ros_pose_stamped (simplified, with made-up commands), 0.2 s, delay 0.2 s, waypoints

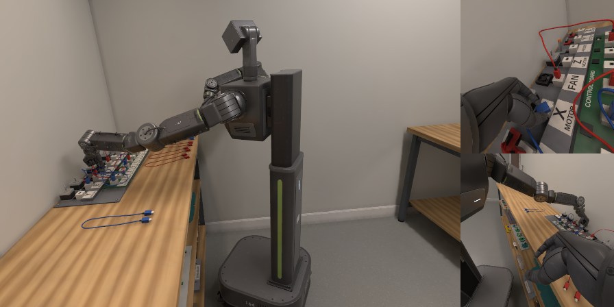R 332 -121 196, -45 14 -88, 29 96 0, 17, tips 12 19 105, 13 60 105, 5 36 63, -8 33 56, -18 32 50. L 707 317 45, -5 -31 -95, -99 15 1, 5, tips 13 -27 105, 13 -52 105, 6 -37 55, -8 -33 50, -18 -34 44. Base. Camera -399 1102 526, 43 -83 -36, -90 -44 -6
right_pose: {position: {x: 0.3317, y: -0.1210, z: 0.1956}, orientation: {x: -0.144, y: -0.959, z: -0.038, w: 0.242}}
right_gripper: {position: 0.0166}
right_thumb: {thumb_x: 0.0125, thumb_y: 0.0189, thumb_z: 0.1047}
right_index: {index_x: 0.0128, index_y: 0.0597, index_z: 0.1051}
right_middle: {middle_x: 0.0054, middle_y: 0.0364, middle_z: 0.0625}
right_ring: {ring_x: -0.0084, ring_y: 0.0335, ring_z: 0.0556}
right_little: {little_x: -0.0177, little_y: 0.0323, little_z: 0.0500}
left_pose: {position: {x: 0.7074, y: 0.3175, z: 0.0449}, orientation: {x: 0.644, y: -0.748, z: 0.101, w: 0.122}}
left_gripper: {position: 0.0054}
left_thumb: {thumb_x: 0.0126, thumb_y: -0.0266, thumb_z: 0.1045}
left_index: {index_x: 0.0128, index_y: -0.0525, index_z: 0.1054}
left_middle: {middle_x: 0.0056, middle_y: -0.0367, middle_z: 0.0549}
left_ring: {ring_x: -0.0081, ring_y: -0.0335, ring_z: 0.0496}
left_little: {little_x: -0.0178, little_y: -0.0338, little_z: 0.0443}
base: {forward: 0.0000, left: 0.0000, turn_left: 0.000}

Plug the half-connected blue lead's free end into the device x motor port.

right_pose: {position: {x: 0.3315, y: -0.1207, z: 0.1959}, orientation: {x: -0.146, y: -0.960, z: -0.035, w: 0.236}}
right_gripper: {position: 0.0156}
right_thumb: {thumb_x: 0.0127, thumb_y: 0.0188, thumb_z: 0.1047}
right_index: {index_x: 0.0127, index_y: 0.0597, index_z: 0.1050}
right_middle: {middle_x: 0.0054, middle_y: 0.0364, middle_z: 0.0627}
right_ring: {ring_x: -0.0084, ring_y: 0.0334, ring_z: 0.0557}
right_little: {little_x: -0.0174, little_y: 0.0324, little_z: 0.0500}
left_pose: {position: {x: 0.7074, y: 0.3175, z: 0.1299}, orientation: {x: 0.647, y: -0.746, z: 0.104, w: 0.117}}
left_gripper: {position: 0.0000}
left_thumb: {thumb_x: 0.0135, thumb_y: -0.0371, thumb_z: 0.1016}
left_index: {index_x: 0.0143, index_y: -0.0431, index_z: 0.1024}
left_middle: {middle_x: 0.0056, middle_y: -0.0377, middle_z: 0.0529}
left_ring: {ring_x: -0.0081, ring_y: -0.0345, ring_z: 0.0476}
left_little: {little_x: -0.0176, little_y: -0.0339, little_z: 0.0439}
base: {forward: 0.0000, left: 0.0000, turn_left: -0.001}
